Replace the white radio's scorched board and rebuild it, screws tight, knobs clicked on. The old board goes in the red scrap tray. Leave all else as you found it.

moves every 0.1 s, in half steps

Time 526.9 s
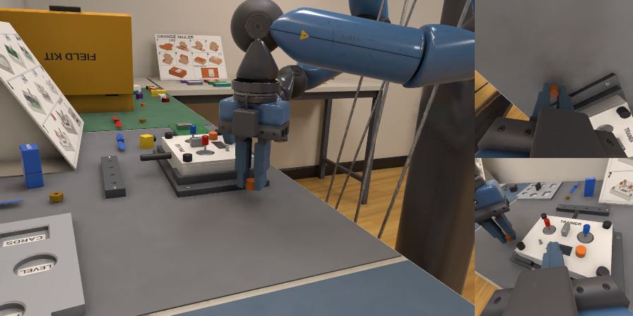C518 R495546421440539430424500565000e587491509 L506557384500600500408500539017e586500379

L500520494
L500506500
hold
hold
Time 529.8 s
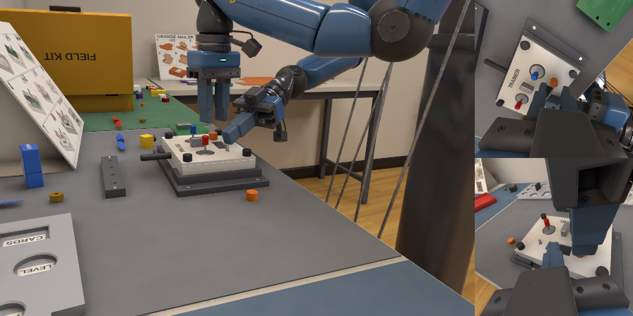C518 R495546421440539430424500565000e587491509 L489541431500600500575500567028e558496393

L498520501
hold
hold
L498512500
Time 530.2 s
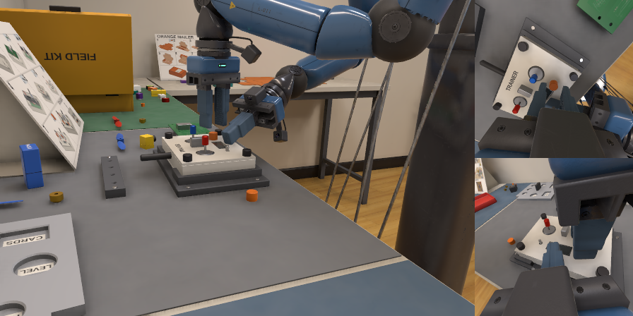C518 R495546421440539430424500565000e587491509 L489543431500600500574500567028e558496393

L498524500
L498528500
L500526498
L500516498
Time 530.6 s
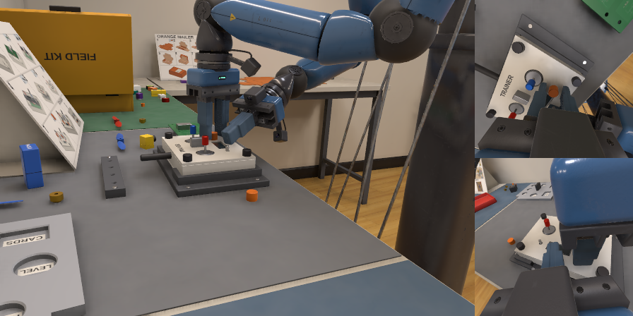C518 R495546421440539430424500565000e587491509 L489549431500600500574500567028e559496393

hold
hold
L498500501500500500472
hold
hold
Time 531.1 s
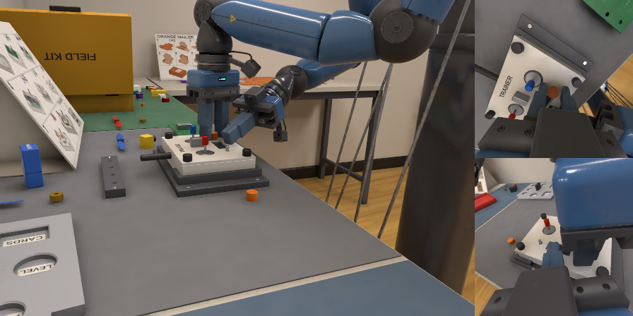C518 R495546421440539430424500565000e587491509 L489549431500600500574500567028e559496393

hold
hold
hold
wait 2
L498494500
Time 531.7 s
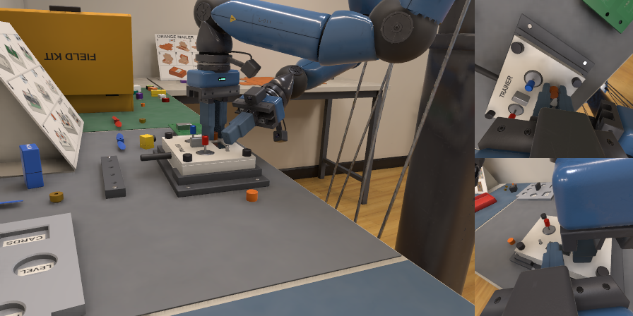C518 R495546421440539430424500565000e587491509 L489549431500600500574500567016e559496393

L498488500
L498484500
L500484500
L500482500
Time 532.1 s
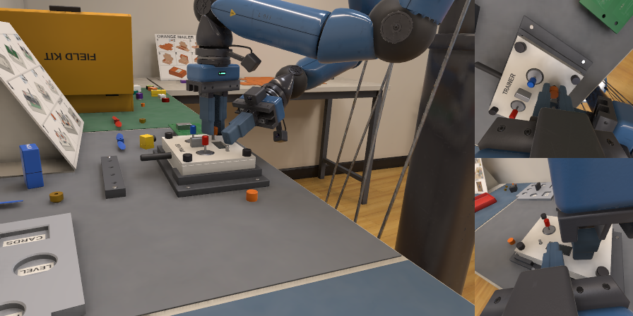C518 R495546421440539430424500565000e587491509 L489546431500600500574500567016e559496393

L498480500
L498488500
hold
hold
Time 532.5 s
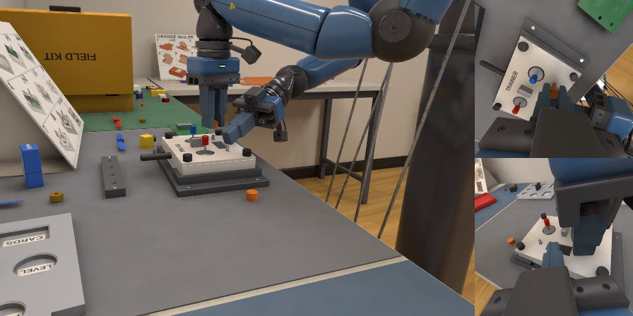C518 R495546421440539430424500565000e587491509 L489543431500600500574500567016e558496393

L500484498
L501466494
L508454484
L520454470
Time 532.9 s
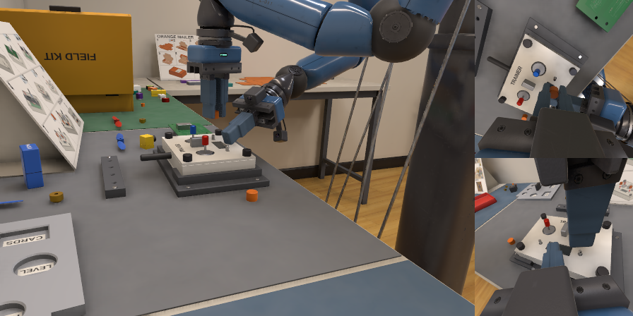C518 R495546421440539430424500565000e587491509 L490536429499600500574500567016e559496393

L533480453
L543508437
L549528428
L550538426
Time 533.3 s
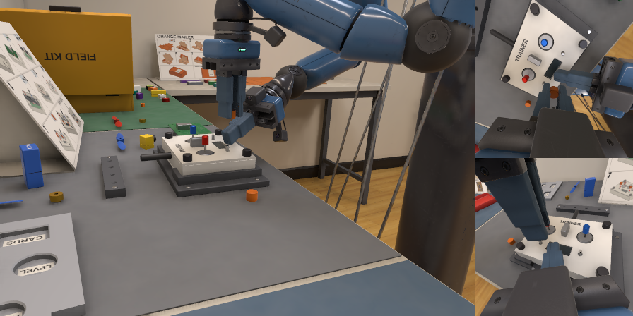C518 R495546421440539430424500565000e587491509 L499536416500600501574500567016e569499385

L550542426
L550544426
L549544428498500500500
L549542430
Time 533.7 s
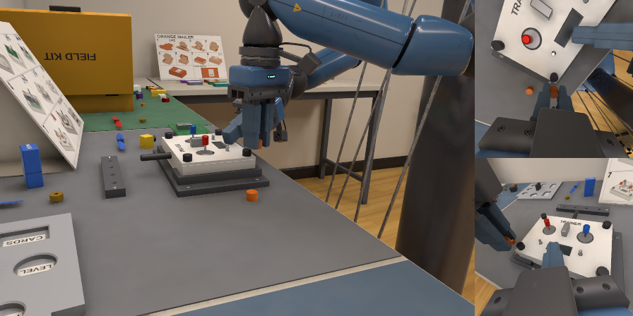C518 R495546421440539430424500565000e587491509 L510546400500600500574500567016e586500379

L543546437
L536550447
L520546468
L507536487
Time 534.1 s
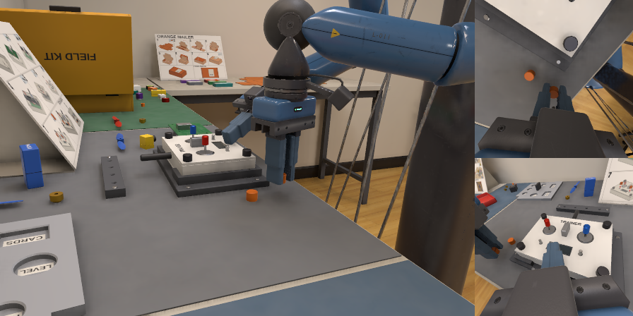C518 R495546421440539430424500565000e587491509 L518556388500600500574500567016e597500377

L500520498
hold
hold
hold
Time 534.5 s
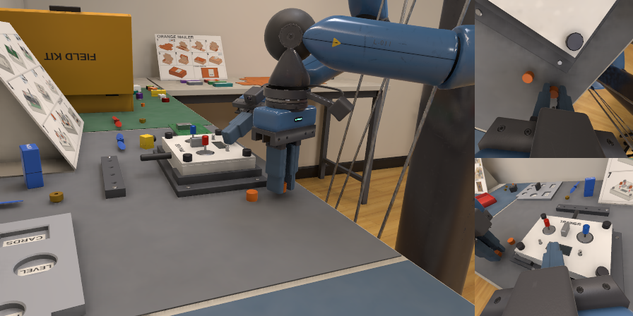C518 R495546421440539430424500565000e587491509 L518558388500600500574500567016e597499377

L500508500
L498516500500500500511
hold
L498502500
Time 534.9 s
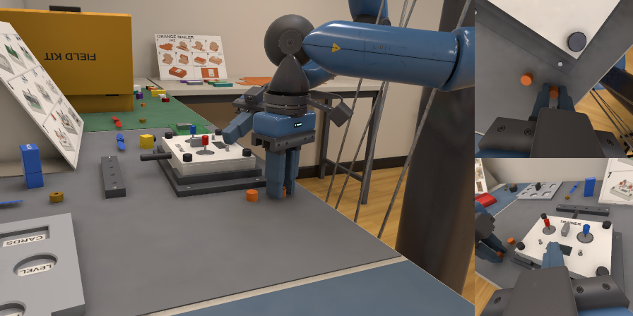C518 R495546421440539430424500565000e587491509 L518560388500600500574500567026e597499377

hold
hold
hold
R501506502 L498482500
R501498502 L496464501
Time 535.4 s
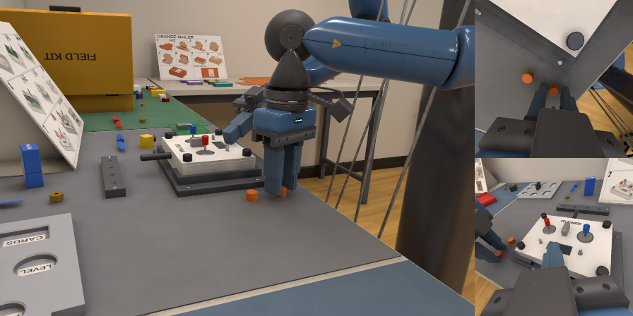C518 R496546422441540430424500565000e587491509 L518558388500600500574500567027e598500377

R503488505 L489452503500500498497
R506480510 L481446503500508498500
R509478513 L472456505500542500500
R512480511 L463472507500578500500
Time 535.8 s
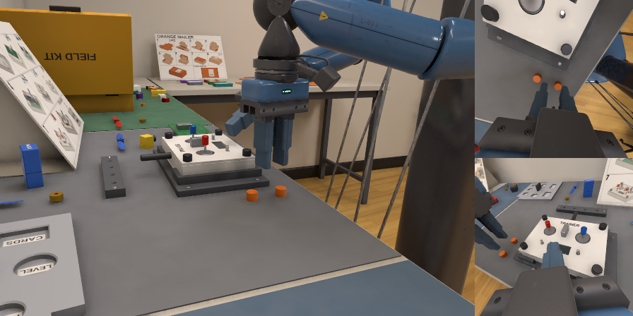C518 R497543423441541431424500565000e590490510 L514548389500600500583500556024e593500378

R507474506 L452484511500598500500
R502464500500500500525 L444490511500604500500
R499460498499500498500 L437494511500606500500
R498464493496502491500 L435494513500606500500
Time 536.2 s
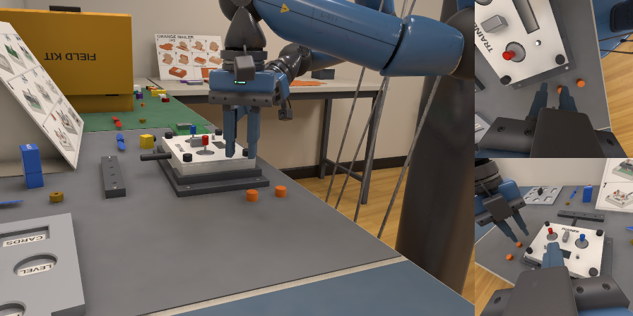C518 R497535424441542430424502565000e593488512 L500546392501600500596499471024e580500380

R499484487490508473500 L437494513500606500500
R501504482483514454500 L437494511502606500500
R499514481481518446500 L437494511502606500500
R496518483482522442500 L439494512500602500500
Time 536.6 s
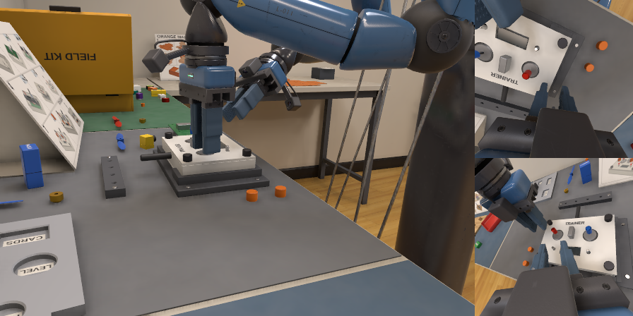C518 R497536420450552431438534571025e590490509 L486544394501600500545500411024e565499382

R497518487486524443500 L451496508500584502500
R498518491487526443500 L466498506501560502500
R497516495489532446500 L483498504502532500500
R497514497493534447500
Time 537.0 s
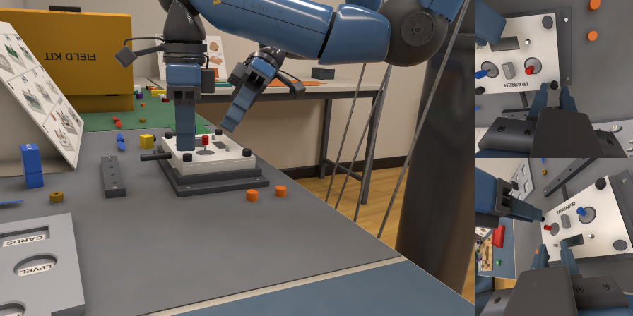C518 R496539419459564435471559576025e584493505 L480544396501600500509500400024e558497383

R496512501494536449500
R495512505496538450500
R494512507498542452500
R493508511499544454500
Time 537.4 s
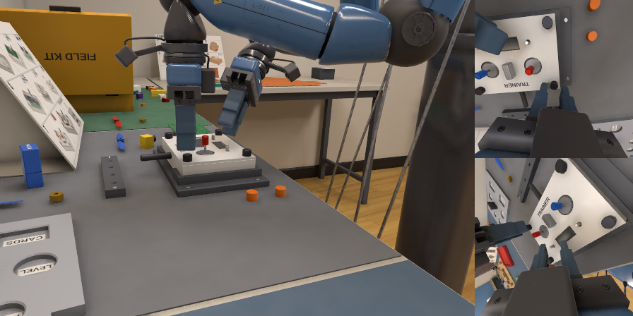C518 R495542419468576443518564575025e579496500 L480544395500600500509500400024e558497383

R495506513501546457500
R494504515502548457500
R494502517504550460500
R491500518505550462500
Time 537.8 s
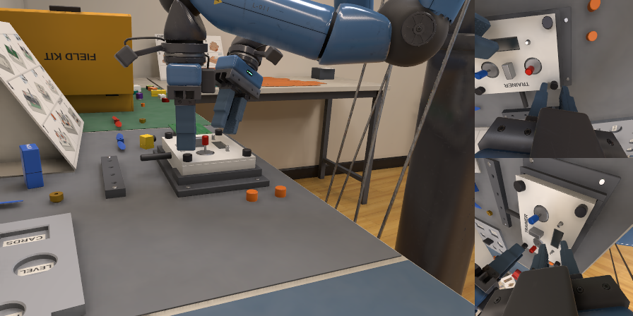C518 R494543423477587456567547558025e573498496 L480544396500600500509500400024e558497383

R493500521507552465500
R492498523506554468500
R492494523507556471500
R496492524509556471500
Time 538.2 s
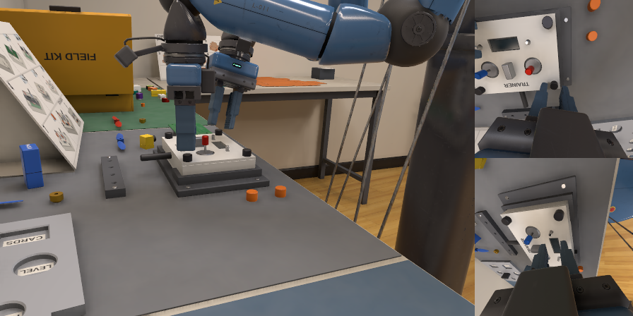C518 R492542428483594470594525525025e568499491 L480544396500600500509500400024e558497383

R496490524511556474500
R494488525510558476500
R496486526512560478500
R498484526513560481500
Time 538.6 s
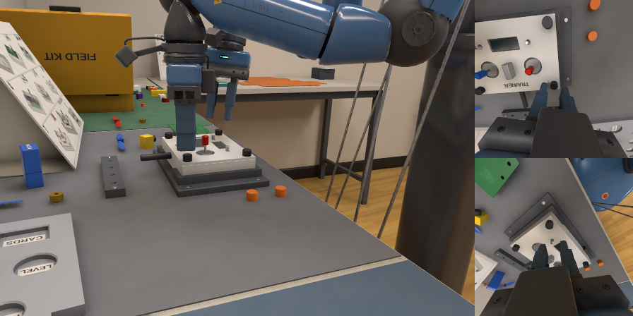C518 R491539434490598484598507482025e562500487 L480544395500600500509500400024e558497383

R498482526513558483500
R498482526514560485500
R500484523514560487500
R501492521514556487500
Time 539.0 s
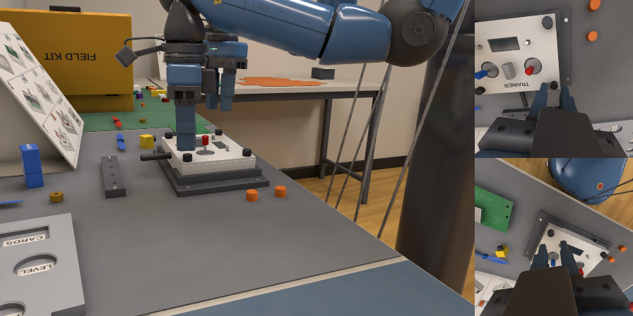C518 R491536439497600497580500441025e557501484 L480544396500600500509500400024e558497383

R500512515510536492500
R500530508505514497500
R501536504500504498500
R500534502
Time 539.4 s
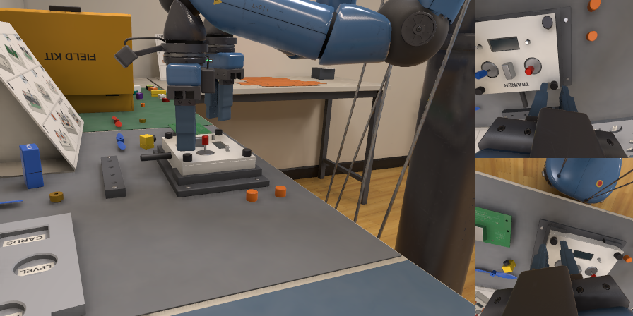C518 R491542441500600500573500431025e556501483 L480544396500600500509500400024e558497383

R500520500
hold
R500500498
hold
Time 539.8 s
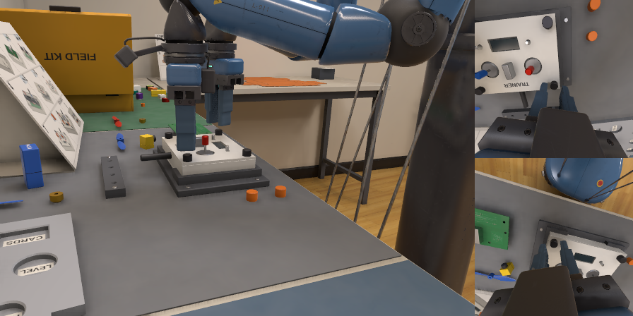C518 R491544441500600500573500431025e557501484 L480544395500600500509500400024e558497383

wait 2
L502500500
hold
L502498500
hold
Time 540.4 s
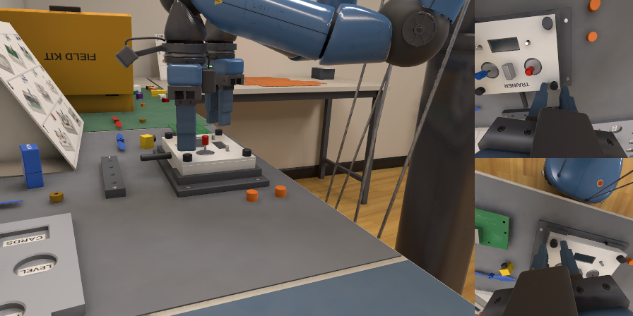C518 R491544441500600500573500431025e557501484 L480544396500600500509500400024e558497383

hold
hold
R500508500 L500510498
R500518502 L502520499
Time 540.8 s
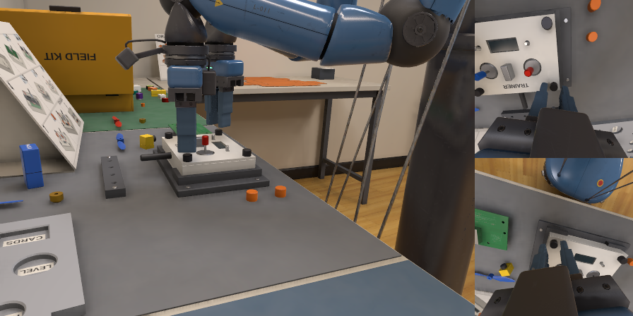C518 R491545441500600500573500432025e557501484 L480545395500600500509500400024e558497383

R501524502 L502524499
R500522500 L500522500
R500512500 L500512500
R500504500
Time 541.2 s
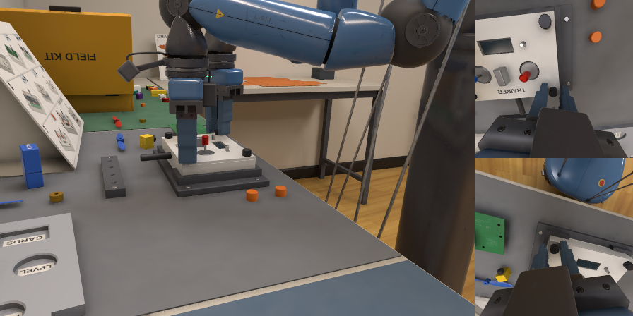C518 R491549441500600500573500432025e557501484 L480549395500600500509500400024e559497383

L500500500
R502500500500500500475 L500500500498500500476
hold
hold
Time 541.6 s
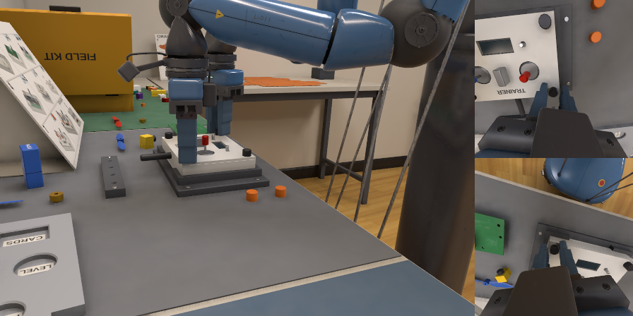C518 R491549441500600500573500431016e557501484 L480549395501600500509500400022e559497383

hold
R500498500
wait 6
R500496500
hold
hold
hold
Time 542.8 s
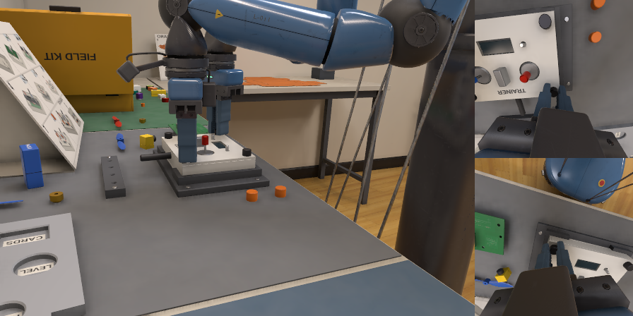C518 R491549441500600500573500432014e557501484 L480549395501600500509500400014e559497383

R500498500500454500500 L500498500500454502500
R500498500500408500500 L500498500500408502500
R500498498500394500500 L500498500500394500500
R500496498500392500500 L500498500500392500500
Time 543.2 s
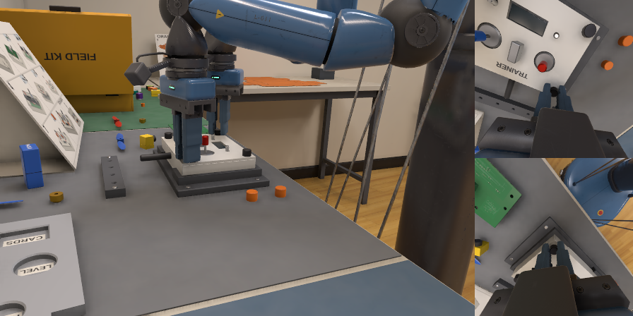C518 R491549441500600500600500490015e557501484 L480549395500600500568500427014e559497383

R500496500500392500500 L500500500500392500500
R500498500500394500500 L500500500500394500500
R500498500498392500500 L502500500498392500500
R500498500498392500500 L502500500498392500500
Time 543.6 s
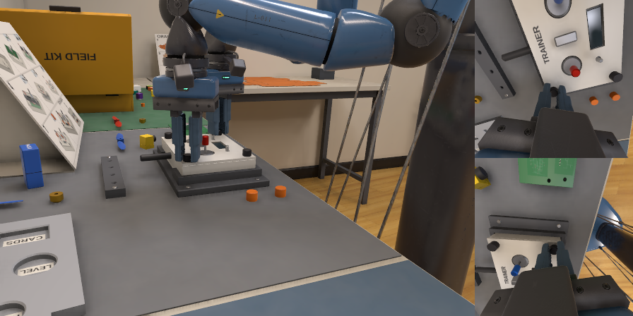C518 R491549441500600500574500567015e557501484 L480549395500600500600500500014e559497383

R500498500500394500500 L500500500500394500500
R500498498500392500500 L500500500500392500500
R500498500500392500500 L500500500500392500500
R500498500500392500500 L500500500500392500500
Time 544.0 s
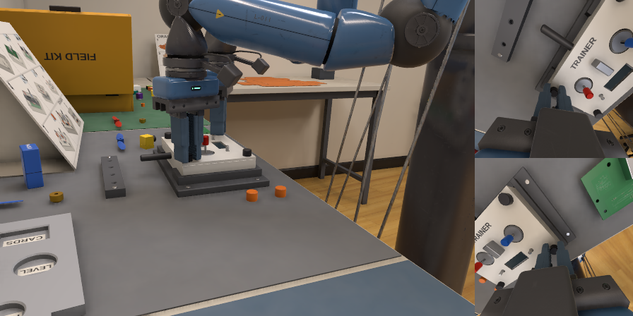C518 R491549441500600500501500600015e557500484 L480549395500600500567500574014e559497383

R500498500500392500500 L500500500500392500500
R500498500500392500500 L502500500500392500500
R500498500500392500500 L502500500500392500500
R500498500500392500500 L500500500498392500500
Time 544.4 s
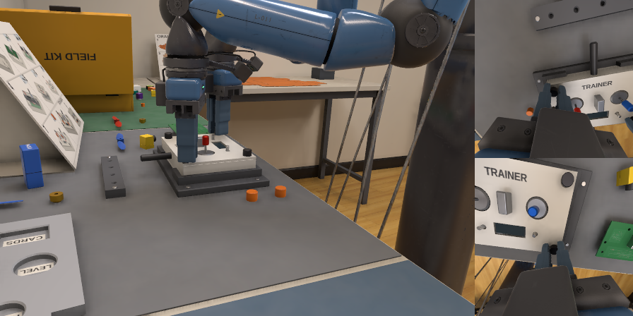C518 R491549441500600500427500568015e557501484 L480549395500600500491500600014e559497383

R500498498500392500500 L500500500498394500500
R500498498500392500500 L500500500500394500500
R500498498500394500500 L500500500500392500500
R500498500500394500500 L500500500500392500500
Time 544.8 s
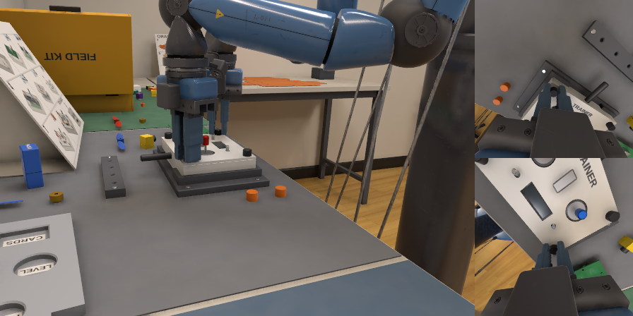C518 R491549441500600500400500493015e557501484 L480549395501600500421500561014e559497383

R500498500500392500500 L500500502500392500500
R500498500500392500500 L500500502500392500500
R500498500500392500500 L500500502498392500500
R500498498500392500500 L500500500498394500500
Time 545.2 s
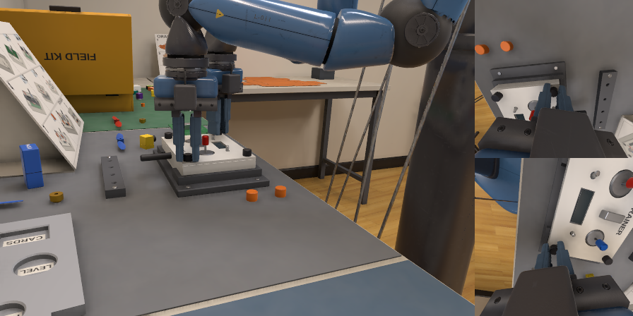C518 R491549441500600500438500422015e557501484 L480549395501600500402501483014e559497383

R500498498500392500500 L500500500500394500500
R500498500500392500510 L500500502500392502510
R500498500500392500508 L500500502500392502508
R500498498500408500500 L500500500500408500500
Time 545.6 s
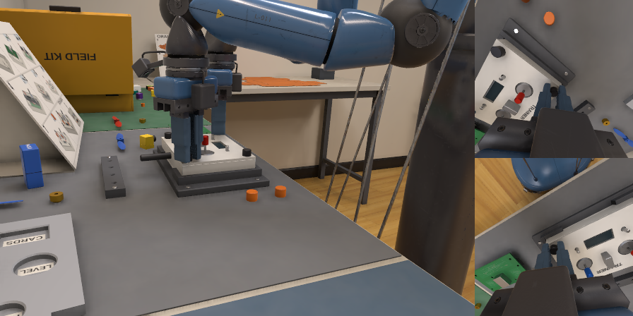C518 R491549441500600500506500400015e558501484 L480549395500600500438500422014e559497383

R500498498500484500500 L500500500500484500500
R500498500500566500500 L500500500500564500500
R500500500500602500500 L502500500500600500500
R500500500500608500500 L502500500500608500500
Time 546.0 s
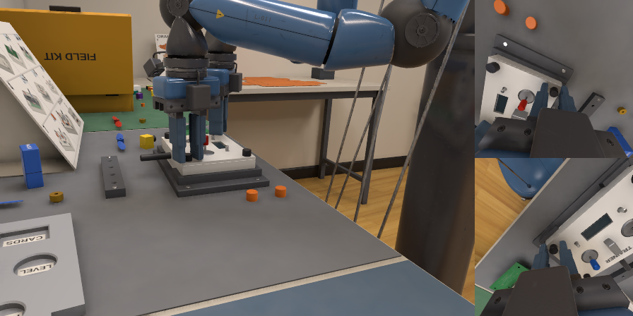C518 R490549441500600500468500405023e557500484 L480549395500600500413500450022e559497383

R502500500500606500500 L500498500500608500500
R502500500500608500500 L500498500500608500500
R500500500500608500500 L500500500500608500500
R500500500500608500500 L500500500500608498500
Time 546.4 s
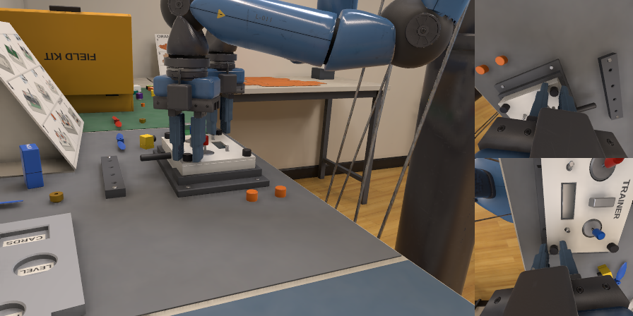C518 R491549441499600500409500459023e557501484 L480549395500600500405500531022e559497383

R500500500500608500500 L500500500500608498500
R500500500500608500500 L500500500500606500500
R500498500500608500500 L500500500500606500500
R500498500500606500500 L500498500500608500500
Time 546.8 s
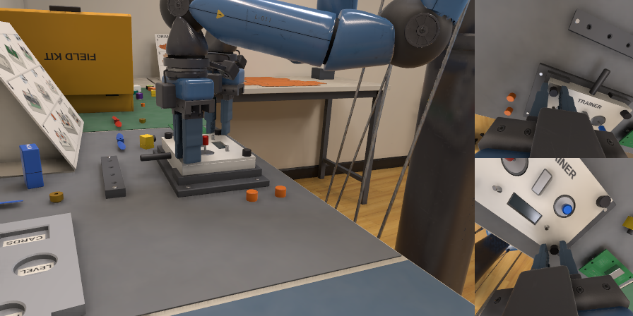C518 R491549441500600500408499540023e557501484 L480549395500600500458500591022e559497383

R500500500500608500500 L500498500500608500500
R500500500500608500500 L500500500500608498500
R500500500498606500500 L500500500500608498500
R500500500498608500500 L500500500500608500500
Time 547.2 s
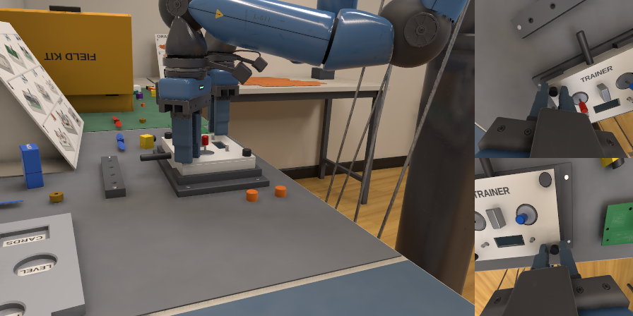C518 R490549441500600500467500594023e557501484 L480549395500600500539500592022e559497383

R502498500500608500500 L500500500500608500500
R502498500500608500500 L502498500500606500500
R500500500500608500500 L500498500500606500500
R500500500500606500500 L500500500500608500500
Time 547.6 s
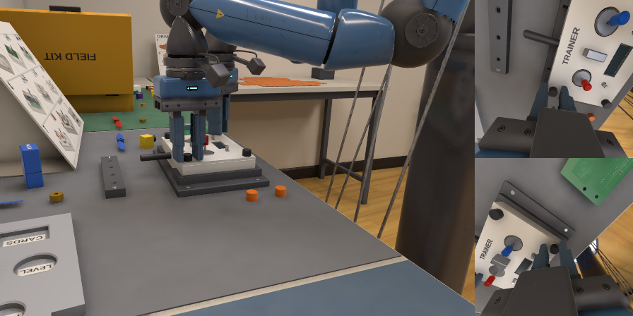C518 R491549441500600500548500588023e557501484 L480549395500600500594500534022e559497383

R500500500500606500500 L500500500500608500500
R500500500500608500500 L500500500500608500500
R500500500500608500500 L500500500500608500500
R500498500500608500500 L500500500500608498500
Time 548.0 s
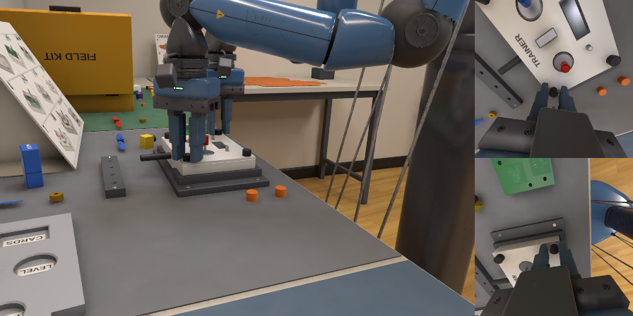C518 R491549441500600500597500524023e557501484 L480549395500600500588500453022e559497383

R500498500500608500500 L500498500500608498500
R500500500500606500485 L500498500500606500485
R500500500500608500500 L502500500502606500500
R500500500500600500500 L502500500502600500500
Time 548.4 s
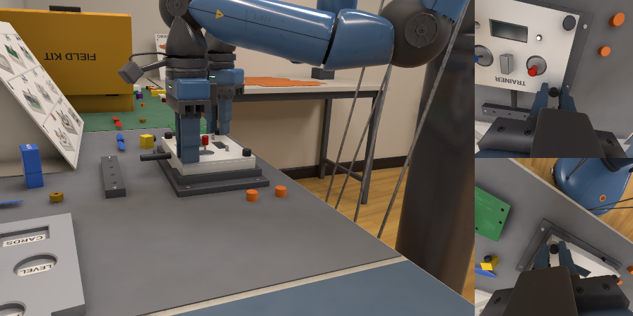C518 R491549441500600500584500446015e557501484 L480549396500600500527500404022e559497383

R500500500500562500500 L500500498500562500500
L500500500500522500500
L500500500
R500500500500500500500
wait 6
